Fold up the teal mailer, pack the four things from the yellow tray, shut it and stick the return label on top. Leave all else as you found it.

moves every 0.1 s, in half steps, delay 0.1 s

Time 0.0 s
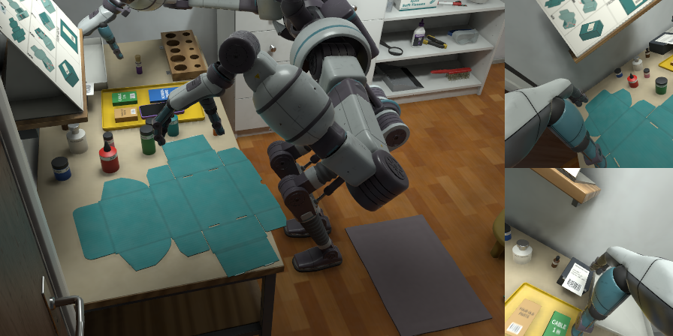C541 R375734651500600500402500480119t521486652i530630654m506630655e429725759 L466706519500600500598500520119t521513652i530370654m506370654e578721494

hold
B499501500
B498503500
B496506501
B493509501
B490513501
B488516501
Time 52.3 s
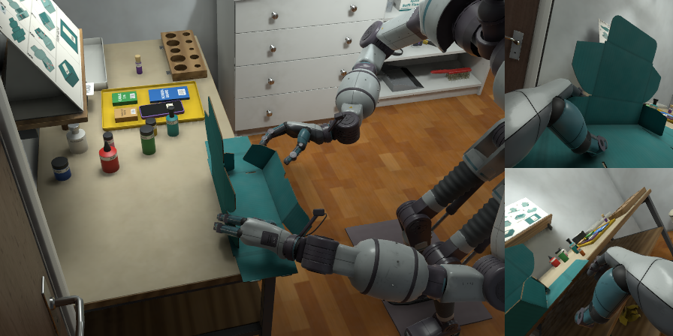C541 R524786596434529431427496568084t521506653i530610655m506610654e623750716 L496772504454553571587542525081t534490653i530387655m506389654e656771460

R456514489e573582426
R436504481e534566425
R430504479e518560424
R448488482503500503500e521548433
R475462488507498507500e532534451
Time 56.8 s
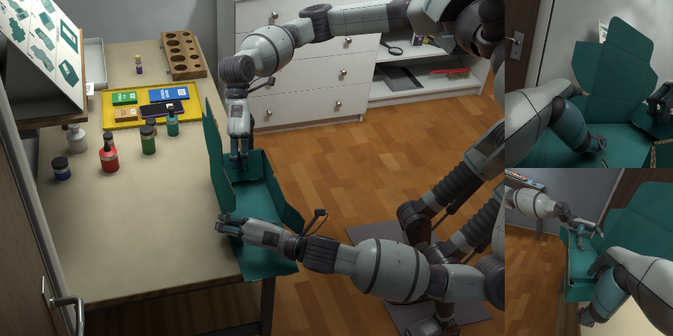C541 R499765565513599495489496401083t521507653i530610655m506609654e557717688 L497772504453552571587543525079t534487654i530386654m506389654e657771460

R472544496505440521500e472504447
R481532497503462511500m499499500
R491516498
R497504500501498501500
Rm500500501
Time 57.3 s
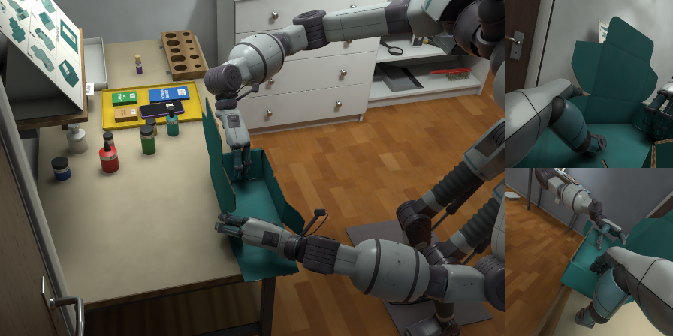C541 R494771565500600499525499403084t521506654i530610655m505609654e551718678 L497773504454552571587543525079t534487654i530386654m506389654e657771460

hold
R497504500t501505500m501500500
Rt503523500
Rt502524501
Rt502524500
Rt502521499
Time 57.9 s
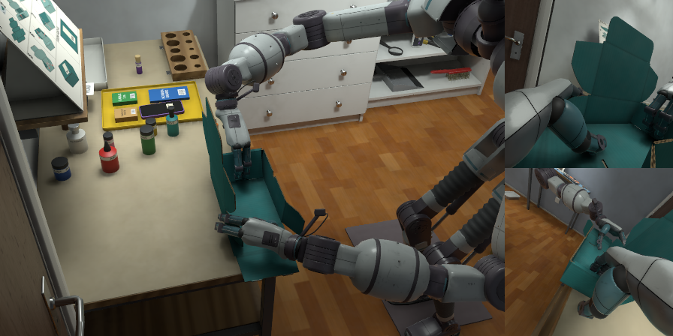C541 R494771565500600499525499403064t524526654i530610655m505610654e551718678 L497773504454552571587543525079t534487654i530386654m506389654e657771460

Rt503522498
Rt503519498
Rt502511498
Rt501504499
Rt500504498
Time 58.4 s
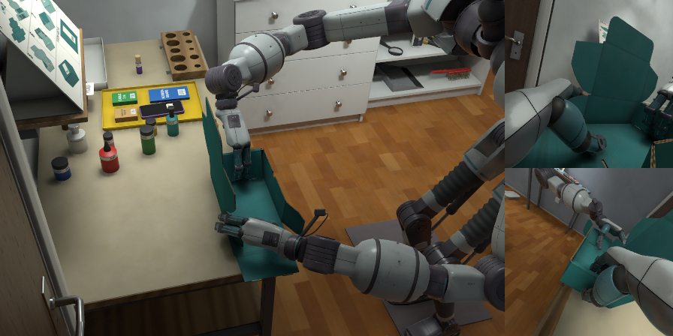C541 R494771565500600499525499403040t527551652i530610655m505610654e551718678 L497773504454552571587543525079t534487654i530386654m506389654e657771460

Rt499508496
Rt499509496
Rt498511495
Rt498513494
Rt498515493i499493500m500494500
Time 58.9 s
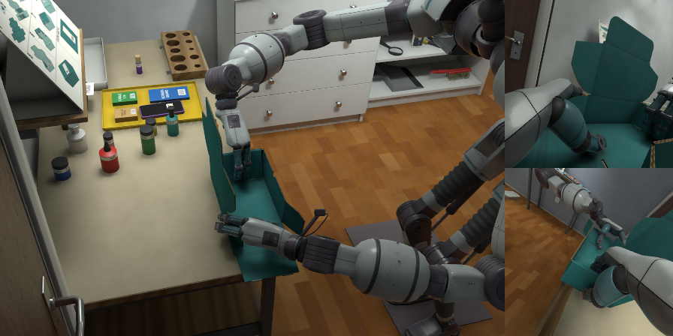C541 R494772565500600499525499403037t526554650i530610655m505610654e551718678 L497772504454552571587543525079t534487654i530386654m506389654e657771460

Rt497516493i500485500m500487500
Rt497516493i502492502
Rt497516493i503494502m500490500
Rt497515494m500494500
hold
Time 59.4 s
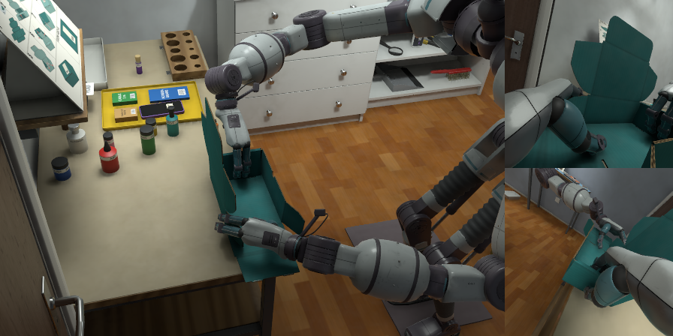C541 R494772566500600500525500403024t522557650i533601657m505601655e551718678 L497772504454552571587542525079t534487654i529387654m506389654e657771460

Rt497514495
Rt498512495
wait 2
Rt501499500i497503498m501495498
Rt502511495i497495498m501491497
Rt504523488i497486497m501487496
Rt503525487m500489498
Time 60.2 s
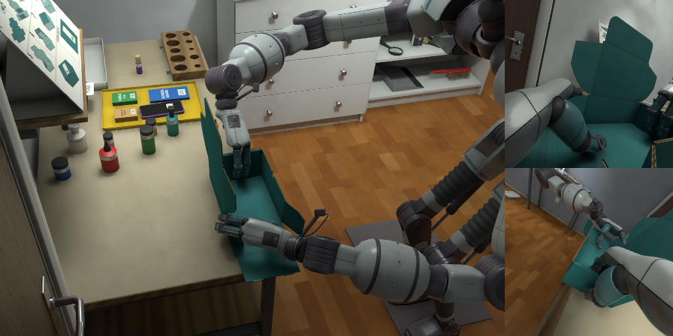C541 R494771565500600500525500403024t522554651i530599655m506598654e551718678 L497773504453552571587543525079t534487654i529387654m506389654e657771460

Rt503527487i500487498m500487498
Rt503527487
Rt503527487
Rt503527487
hold
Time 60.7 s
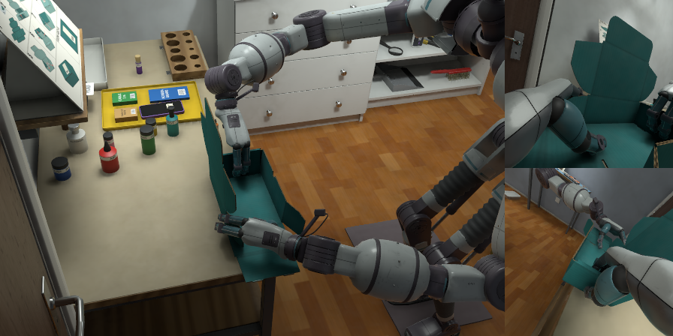C541 R494772566500600500525500403013t523559650i530591654m506592653e551718678 L497772504454552571587542525079t533487654i529387654m506389654e657771460

R500498492496500499500
R500498492491500498500
R500498492489500498500
R500498492489500498500
R500496492490500496500t502523488
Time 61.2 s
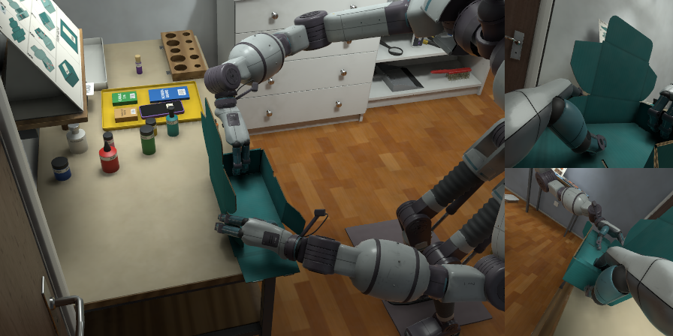C541 R494771566501600494525494403010t523561649i530590654m506590653e553719680 L497772504454552571587542525079t533487654i529387654m506389654e657771460

R500498492490500496500
R501498490489500498500t502525488i500491498m500491498
R501498490489500498500
R501496490489500498500
R501498490487500496500t502525488m501493499
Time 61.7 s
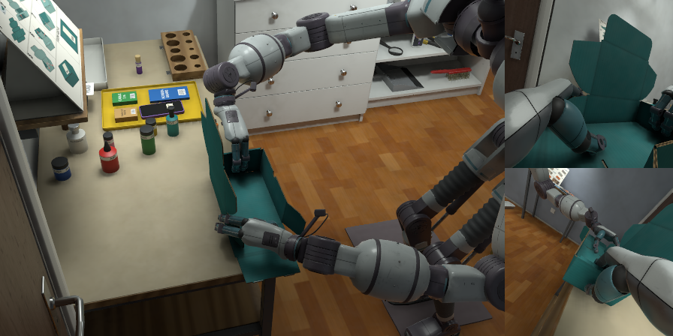C541 R494771567503599486525485404004t522563649i530587653m505588653e555722681 L497772504454553572587542525079t533487654i529387654m506389654e657771460

R501498490487500496500
R500498489489500498500
R500500489490500496500t502524487m500492498
R501500490490500496500
R501498490489500498500m500491497
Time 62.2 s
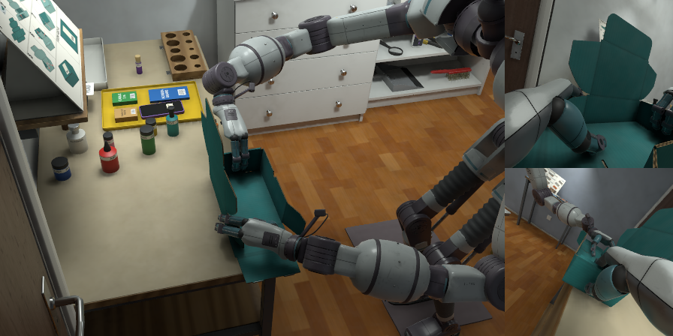C541 R493771567506597477524476406004t522564650i530588653m506588655e557725682 L497772504454553572587542525079t533487654i529387654m506389654e657771460

R501496490489500498500
hold
hold
hold
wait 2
R501500487506500503500
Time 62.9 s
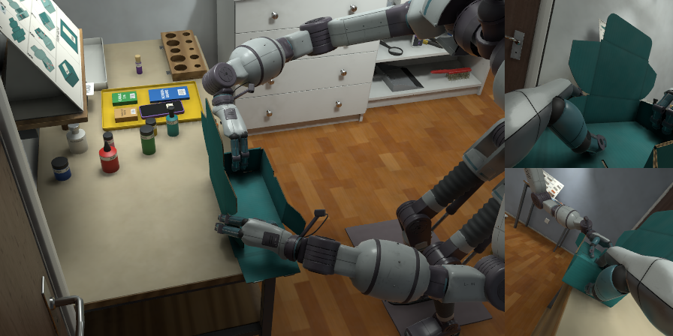C541 R494771567507596473524472407004t522564650i530588653m506588655e558726683 L497772504454553572587542525079t533487654i529387654m506389654e657771460

R501500487517500505500
R499500486521500506500e477470487
R499502486524500506500
R501504487524500506500
R500504489526500507500t502525486
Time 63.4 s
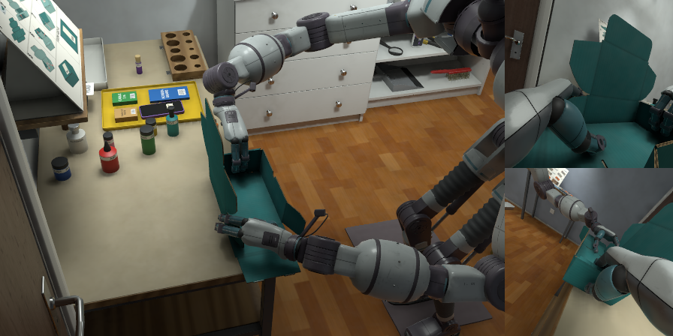C541 R493771567503599488525488404004t522564650i530588653m506588655e554721681 L497772504454553572587542525079t533487654i529387654m506389654e656771460

R500504489526500507500
R501508490526500507500
R500512492527500506500
R498514493527502506500
R497516494519502503500
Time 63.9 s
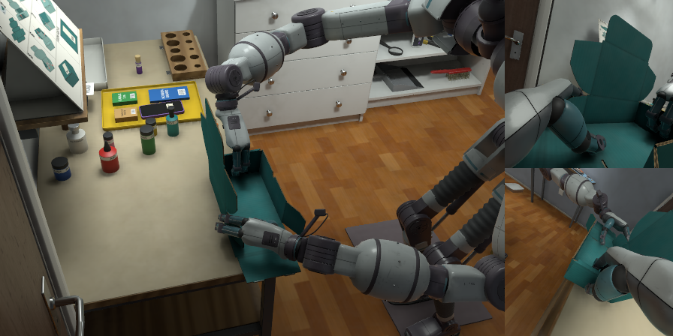C541 R493771567497599510525511404004t522564650i530588653m506589654e549715676 L497772504454553571587542525078t532487654i529387654m506389654e656770460

hold
hold
hold
hold
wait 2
Rt501514494i500497500m500496500
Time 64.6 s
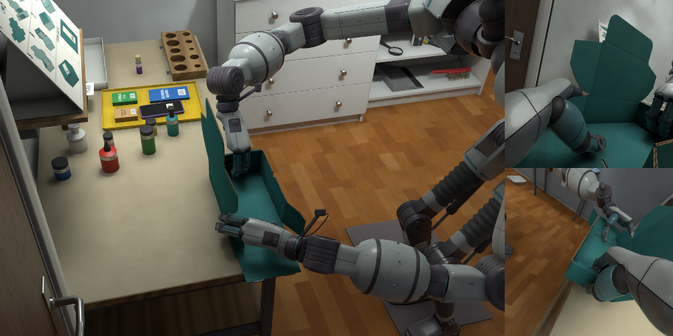C541 R493771566495598517525517405005t522563650i530588653m506589653e547714673 L497772504454553571587542525078t532486653i529387654m506389654e656771460

Rt500499500i500499500m500499500
Ri500501500m500501500
hold
Rt500500499i500501500m500501500
Ri500501500m500501500
Rt500495500i500506500m500505500
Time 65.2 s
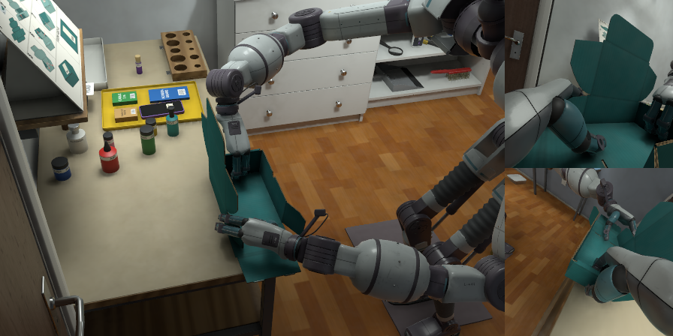C541 R493773566495598518524519405009t522561650i530589653m506590654e547714673 L497772504454553571587542525078t533487653i530387655m506389654e656771460

Rt500482502i500511501m500509500
Rt500477502i500512501m500510500
Rt500478502i500505501m500504500
Rt499484502i499500501m500499501
Ri499497501m500496501
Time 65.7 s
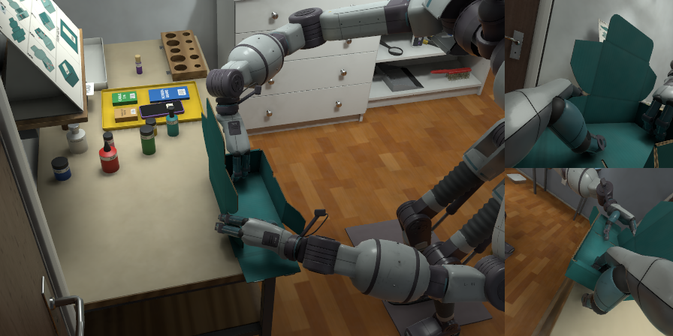C541 R493773566495598518524519405044t522535653i530600654m506599654e547714673 L497772504454553572587542525078t533487653i530387655m506389654e656771460

Rt500495500i500497500m500496500
Ri500497500m500497500
Ri500497500m500497500
Rt500499500i500497500m500497500
Ri500497500m500497500
